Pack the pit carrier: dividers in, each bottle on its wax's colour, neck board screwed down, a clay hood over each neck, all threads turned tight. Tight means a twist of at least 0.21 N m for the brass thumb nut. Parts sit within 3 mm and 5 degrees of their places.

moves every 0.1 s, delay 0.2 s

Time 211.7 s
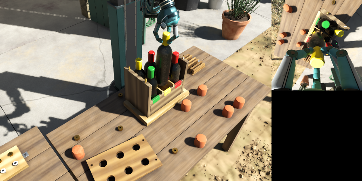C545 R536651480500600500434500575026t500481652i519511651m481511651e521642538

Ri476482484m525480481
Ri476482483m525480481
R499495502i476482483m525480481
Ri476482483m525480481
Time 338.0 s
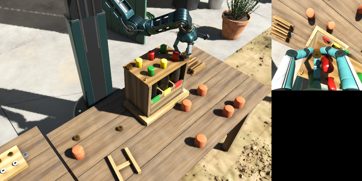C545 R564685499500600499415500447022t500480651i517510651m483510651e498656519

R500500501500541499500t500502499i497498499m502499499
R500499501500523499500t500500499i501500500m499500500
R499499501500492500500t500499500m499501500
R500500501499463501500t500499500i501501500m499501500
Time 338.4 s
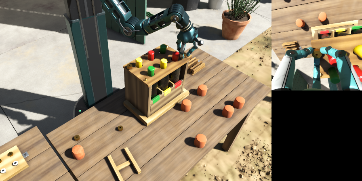C545 R564685499500600500400500501024t500480651i518510652m483510651e495660524

R500500500499449500500
R500500499500447500500t500498501i501501501m500500501
R500500499501460500500t500501500i497498499m503499499
R501499500501478500500t500505498i491495496m508495497
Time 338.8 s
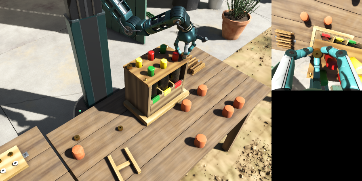C545 R564685499500600499419499442027t500478652i519511652m482511652e498656519

R500500500500509500500t500511496i486492493m513493494
R500500500500537500500t500509496
R499499500500552500500t500508497
R499499501500553499500t500506498i491495496m509495496
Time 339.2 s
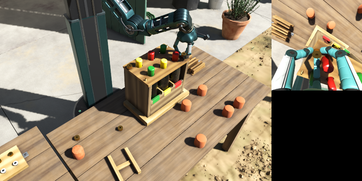C545 R564685499500600500415500447022t500481651i517510651m484509651e498656519

R500499501500540499500t500502499i496498498m503498498
R500499501500522500500t500499500i501500500m499500500
R499499500499492500500m499501500
R499500500499464500500t500499500i501500500m499501500
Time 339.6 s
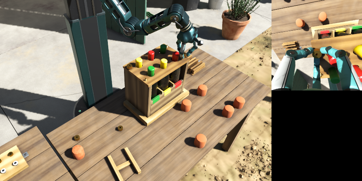C545 R564685499500600501400500501024t500480651i518510652m483510651e495660524

R500500500500449500500
R500500500500447500500t500498501i500500501m500500501
R501499499500459500500t500501500i497498499m503498499
R501499500500478500500t500506498i491495496m508495497
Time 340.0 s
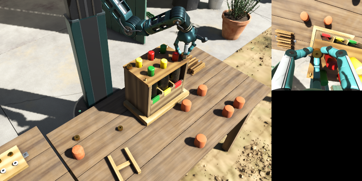C545 R564685499500600500418500442026t500478652i519511652m482510652e498656519

R500500500500509500500t500510496i487492493m512493494
R499500500500537500500t500507497i490494495m510494495
R499500501500552500500t500504498i493496497m507496496
R499499501500553500500t500503499i495497498m506497497
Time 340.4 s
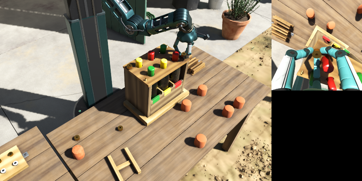C545 R564685499500600500415500447022t500481651i517510651m483510651e498656519

R500499501500541499500t500501499i498499499m502499499
R500499501500523499500t500501500i500500499m499500500
R499499501500492500500t500499500i501500500m499501500
R500500501500463500500t500499500
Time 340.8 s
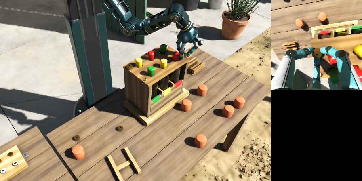C545 R564685499500600500400500501024t500480651i518510651m483510652e495660524

R500500500500448500500
R500500499500447500500t500500501i502501501m500500501
R500499499500460500500t500501500i497498499m502499499
R501500500500478500500t500505498i492495497m508496497
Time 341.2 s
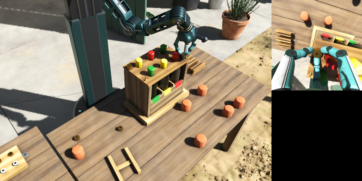C545 R564685499500600500419500442026t500479652i519511652m482510652e498656519

R500500500500509500500t500509497i488493495m511494495
R499500500500538500500t500506498i492495497m508495497
R499500500500552500500
R499500501500553500500t500504498i494496497m507496497
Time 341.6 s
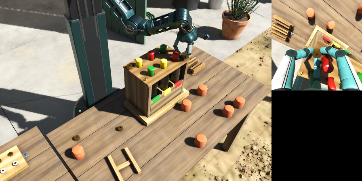C545 R564685499500600500415500447022t500481651i517510651m483510651e498656519

R500500501500541499500t500502499i497498499m503498499
R500500501500523499500t500500499i500500499m499500500
R499500500500492500500t500499500i501500500m499501500
R499500500499463500500t500498500i501501500m498501500
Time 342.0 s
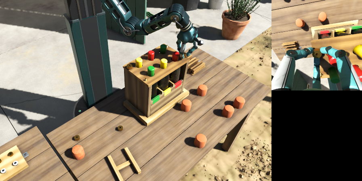C545 R564685499500600500400500501024t500480652i518510652m483510652e495660524

R500500500499449500500t500499500
R500500500500448500500t500498501i500500501m500500501
R501499499501462500500t500502500i497498499m503498499
R501499500501479500500t500506498i491495496m509495496
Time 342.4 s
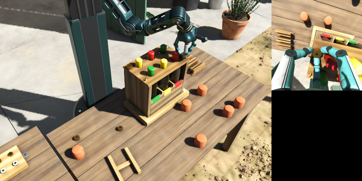C545 R564685499500600499418500442027t500478652i519511652m481511652e498656519

R500500500500491500500t500510496i486492493m513492493
Rt500507497i490494495m510494495
hold
hold
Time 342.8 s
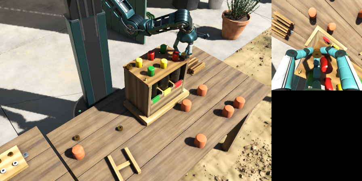C545 R564685499500600500432500427022t500481651i517510651m484509651e499653517

R500499500500521500500i490494495
R500500500500541500500m510494495
R499500501500551500500
R499500501500551500500t500505498i492495496m509495496
R500500501500539500500t500502499i497498499m503498499
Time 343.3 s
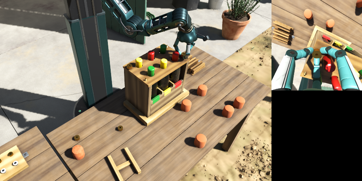C545 R564685499500600500409500458022t500480651i517510651m484510651e496658521

R500500501500519500500t500499500i501500500m499500500
R499500501499488500500m499501500
R499500500499461500500t500499500i501500500m499501500
R500500500500448500500
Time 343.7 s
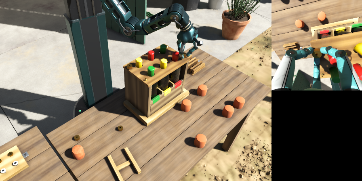C545 R564685499500600500400500499024t500479651i518511652m483510652e495660524

R500500499501448500500t500498501i501501501m500500501
R500500499501461500500t500502500i496498499m504498499
R501500500500480500500t500506498i490494496m509495496
R500500501500512500500t500510496i486492493m513493493
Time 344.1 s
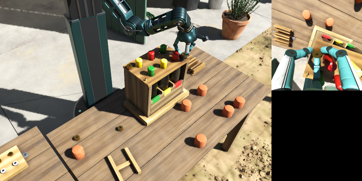C545 R564685499500600500424500435027t500478652i519511652m482510652e499654517

R500499501500540500500t500507497i490494495m510494495
R500499501500553500500i491495496
R500499501500552499500t500504498i493496497m507496497
R500499501500539499500t500502499i497499499m503498499
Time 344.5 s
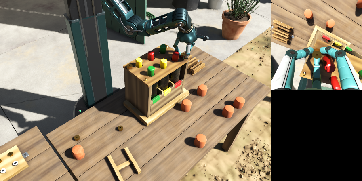C545 R564685499499600500410499457022t500480651i517510651m484509651e496658521

R500499501500520499500t500499500i501500500m499500500
R500499501500489500500t500499500m499501500
R500499500499462500500t500499500i501500500
R500500499499449500500
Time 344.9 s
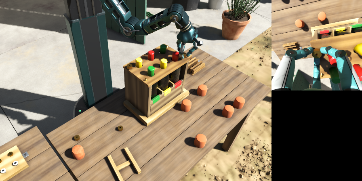C545 R564685499500600500400500499025t500479651i518511652m483510652e495660524

R500500500500449500500t500500501i501500500m500500501
R500499500501461500500t500501500i497498499m502499499
R501499500501480500500t500505498i491495496m508496497
R500500500500512500500t500509496i486492493m512493493
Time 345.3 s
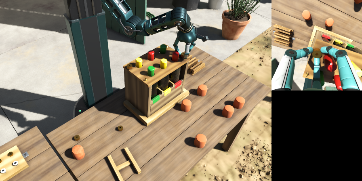C545 R564685499500600500424500435027t500478652i520511652m482510652e499654518

R500500500500540500500t500505498i491495496m508495496
R499500501500553500500
R499499501500552500500t500503499i494496498m506496498
R500500500500539500500t500501499i498499499m502499499
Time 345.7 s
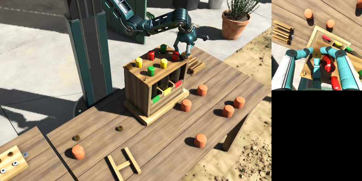C545 R564685499500600500409500457022t500481651i517510651m483510651e496658521

R500500501500520499500t500500499i500500499m499500500
R499500501499488500500t500499500i501500500m499501500
R499500500499461500500
R500500499500448500500
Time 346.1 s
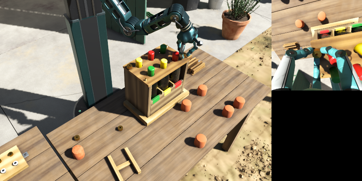C545 R564685499501600500400501500025t500479651i519511652m483510651e495660524

R500500500500448500500t500497501i499499501m500500501
R501499500500461500500t500500501i497499499m502499499
R501499500500481500500t500504499i492495497m507496497
R500500500500512500500t500510496i487492493m512493494
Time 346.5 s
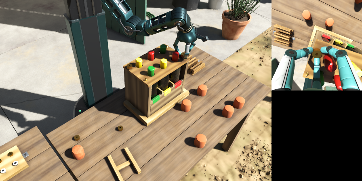C545 R564685499500600499424500435027t500478652i519511653m482510652e499654518

R499500500500539500500m512493494
R499499501501552500500t500505497i491495495m510494495
R500499501500553500500t500504498i493496496m508496496
R500499501500540499500t500501500i497499499m502499499
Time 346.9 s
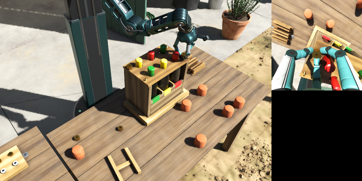C545 R564685499500600500410500457022t500481651i517510651m484509651e496658521

R500499501500520499500t500500501i501500500m499500500
R500499501500489500500t500499500m499501500
R500499501499462500500i501500500
R500500500499448500500
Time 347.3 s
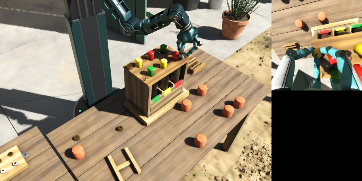C545 R564685499500600500400500499025t500479652i518511652m483510651e495660524

R500500499500448500500t500498501i501501500m500500501
R500499499501461500500t500501500i496498498m503498499
R500499500501481500500t500505498i491495496m508495496
R500500500500512500500t500510496i486492494m512493494
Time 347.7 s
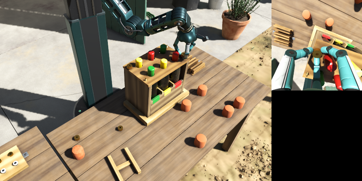C545 R564685499500600500424500435027t500478652i520511652m482510652e499654518

R500500500500539500500t500508497
R500500501500552500500
R500500501500552500500t500505498i492495496m508495496
R500500501500539499500t500502499i497498499m503498499
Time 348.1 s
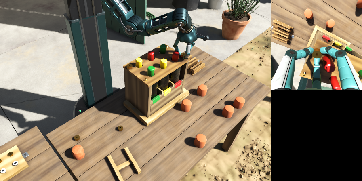C545 R564685499500600500410500457022t500481651i517510651m484509651e496658521

R500499501499520499500t500499500i501500500m499500500
R500500500499489500500m499501500
R500500500500461501500
R500500500500448500500
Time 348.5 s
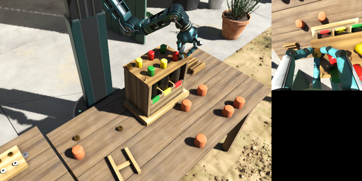C545 R564685499500600500400500499025t500479651i519511652m483510651e495660524

R500500499500448500500t500497501i501501501m500500501
R500500499500461500500t500501500i497498499m503498499
R501499500501481500500t500505498i491495496m508495496
R500500500500512500500t500510496i487492493m512493493
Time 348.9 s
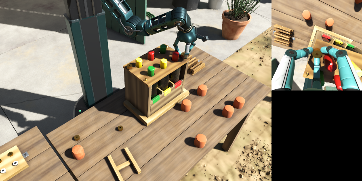C545 R564685499500600499424499435027t500478652i519511652m482510652e499654518

R500500500500539500500m512493494
R499499501500552500500i489494495
R500499501500552499500t500505498i492495496m508495496
R500499501500539499500t500502499i497498499m503499499
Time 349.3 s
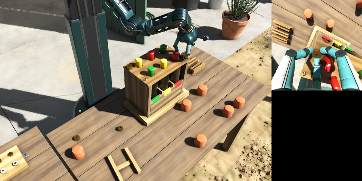C545 R564685499499600500410500457022t500481651i517510651m484509651e496658521

R500499501500520499500t500499500i501500500m499500500
R500499500499488500500
R500499500499461501500
R500500500500448501500
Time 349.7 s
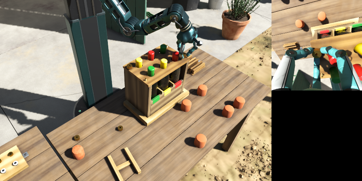C545 R564685499501600500400501500025t500479651i519511652m483510651e495660524

R500500500500448500500t500497501i499500501m498501501
R500500499500463499500t500500501i498499500m501499500
R500500500501480499500t500504499i493496497m507496497
R500500500t500509496i487493493m512493494
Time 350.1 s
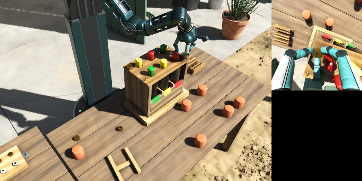C545 R564685499500600499424500435027t500478651i519511652m482511652e499654518

Rt500508496m512493494
R500499501500500500500t500503499i493496497m507496497
hold
R500499501500503500500
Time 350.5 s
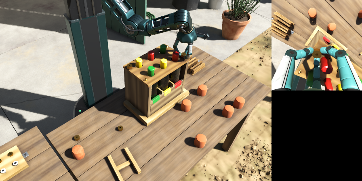C545 R564685499501600500431501427022t500481651i517510651m484509651e499654517

R500500500500520501500t500504498i492495496
R500500500500539501500i493496497
R500500501500550500500
R500500501499551499500t500503499i495497498m505497498
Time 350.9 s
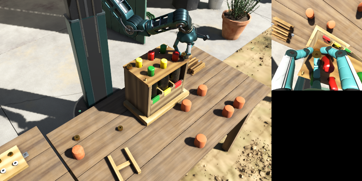C545 R564685499499600500414500449023t500480651i517510651m483510651e497656519

R500500501499538499500t500501500i498499499m502499499
R500500500500519500500t500499500i501500500m499500500
R500500500500489500500t500499500m499501500
R500500500500462501500
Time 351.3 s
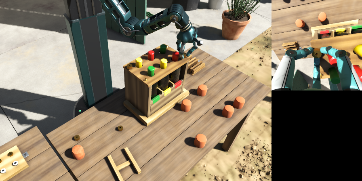C545 R564685499500600500400500501024t500479651i518511652m483510651e495660524

R500500500500448500500
R500500500500447500500t500497501i501501500m500500501
R500500499500461500500t500501500i497498499m503499499
R501499500500481500500t500505498i491495496m508495496
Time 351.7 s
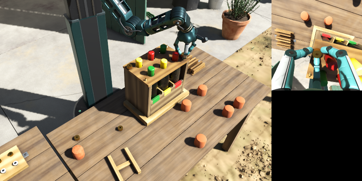C545 R564685499500600500419500441026t500478651i519511652m482510651e498656519

R500500500500512500500t500510496i487492494m512493494
R500500500500539500500
R500499501500552500500m512493494
R500499501500552499500t500505498i492495496m509495496
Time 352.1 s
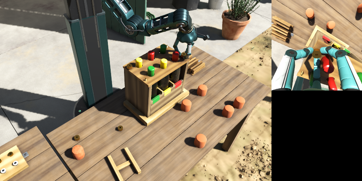C545 R564685499499600500414499449022t500480651i517510651m484509651e497656519

R500499501500539499500t500502500i497498499m503498499
R500499501500520499500t500499500i501500500m499500500
R500499500500488500500
R500500500500461500500
